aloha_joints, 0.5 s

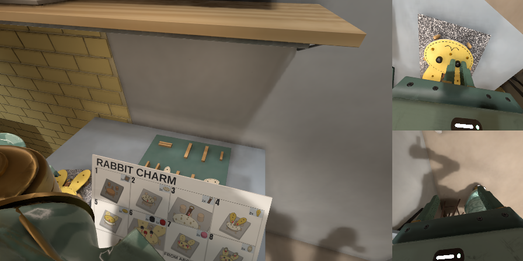R joints -5 25 21 126 157 141 4, 334 -398 83, 21 1 -98, -83 -52 -18, 91. L joints 86 135 -120 111 99 -63 34, 47 596 75, 0 0 -100, -66 76 0, 13. Torso joints 378. Base. Head 40 41. Camera 116 54 603, 58 48 -66, 64 -77 0
[1.498, 2.363, -2.096, 1.942, 1.732, -1.094, 0.602, 0.12, -0.080, 0.430, 0.359, 2.205, 2.748, 2.458, 0.062, 0.82, 0.378, 0.000, 0.000, 0.000, 0.699, 0.721]

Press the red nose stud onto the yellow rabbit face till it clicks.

[1.495, 2.365, -2.092, 1.945, 1.733, -1.094, 0.603, 0.25, -0.080, 0.430, 0.359, 2.204, 2.748, 2.457, 0.062, 0.82, 0.378, 0.000, 0.000, 0.000, 0.696, 0.721]
